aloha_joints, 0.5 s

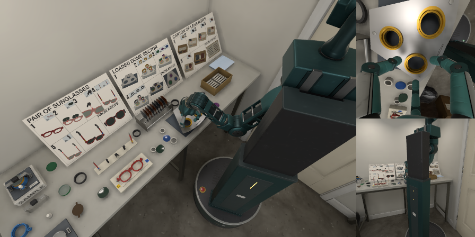R joints -100 18 117 -31 -105 -146, 61 400 69, 0 0 -100, -64 -77 0, 70, tips 0 -43 153, 38 22 153, -38 22 153. Torso joints 677. Base. Camera -548 277 965, 55 16 -82, 30 -95 2
[-1.753, 0.323, 2.037, -0.534, -1.825, -2.542, 0.48, 0.000, -0.043, 0.153, 0.038, 0.022, 0.153, -0.038, 0.022, 0.153, 0.677, 0.000, 0.000, 0.000]

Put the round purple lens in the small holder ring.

[-1.753, 0.323, 2.037, -0.534, -1.825, -2.542, 1.00, 0.000, -0.084, 0.153, 0.073, 0.042, 0.153, -0.073, 0.042, 0.153, 0.677, 0.000, 0.000, 0.000]
